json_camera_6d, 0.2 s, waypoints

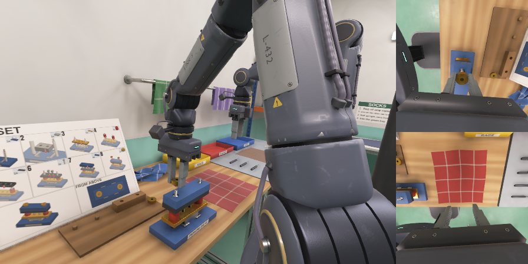R 157 12 826, -9 98 20, 53 -12 84, 50. L -57 130 549, -9 98 20, -79 -19 58, 27. Base. Camera 406, 9 -97 -20
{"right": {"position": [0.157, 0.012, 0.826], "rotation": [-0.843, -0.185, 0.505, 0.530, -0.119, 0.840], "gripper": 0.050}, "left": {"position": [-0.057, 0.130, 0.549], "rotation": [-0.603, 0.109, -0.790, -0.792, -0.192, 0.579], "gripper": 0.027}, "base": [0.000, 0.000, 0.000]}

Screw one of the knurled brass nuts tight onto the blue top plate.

{"right": {"position": [0.157, 0.012, 0.826], "rotation": [-0.843, -0.185, 0.505, 0.530, -0.120, 0.840], "gripper": 0.050}, "left": {"position": [-0.058, 0.132, 0.549], "rotation": [-0.603, 0.109, -0.790, -0.793, -0.191, 0.579], "gripper": 0.000}, "base": [0.000, 0.000, 0.000]}
